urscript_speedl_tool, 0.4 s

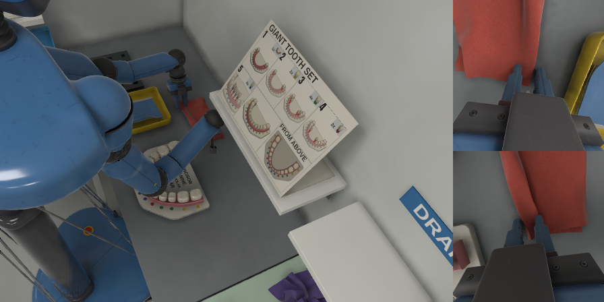R 34 1233 940, -13 93 35, 91 -2 41, 22. L -68 1236 1116, 11 98 -17, -91 3 -41, 24. Base. Camera 1252, 9 81 58, 99 -10 0

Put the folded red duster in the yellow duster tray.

speedl(in_tool([-0.001, 0.008, -0.001, 0.01, 0.00, 0.00]), a=5) # right
rq_move(203) # right
speedl(in_tool([0.000, 0.000, 0.000, -0.01, 0.01, 0.00]), a=5) # left
rq_move(191) # left
set_base([0.000, 0.000, 0.000])
